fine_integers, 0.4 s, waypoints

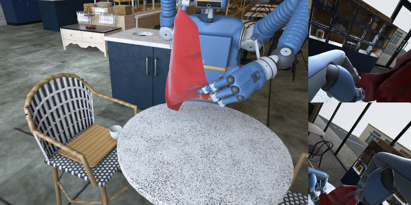R 753 61 1274, 31 11 -94, 80 50 33, 0, tips 26 65 197, 30 88 199, 11 72 101, -19 69 90. L 804 192 980, 5 -83 -56, -100 -4 -3, 0, tips 27 -57 199, 35 -79 199, 11 -72 101, -18 -69 90. Camera 1571 353 1345, -79 -39 -48, -45 90 1
75346,6096,127380,14169,25260,3760,0,2610,6454,19719,3016,8797,19913,1111,7224,10107,-1862,6877,9005,80374,19234,98005,16671,-16283,9158,0,2730,-5738,19912,3531,-7909,19927,1076,-7205,10135,-1842,-6914,8988

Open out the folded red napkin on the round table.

77253,3627,126537,11176,25765,4565,0,2910,8554,18919,3416,6797,19113,1109,7225,10124,-1858,6888,8993,83072,23935,102291,15534,-18092,7921,0,2862,-8670,18892,3527,-5640,18967,1078,-7183,10180,-1841,-6923,8989
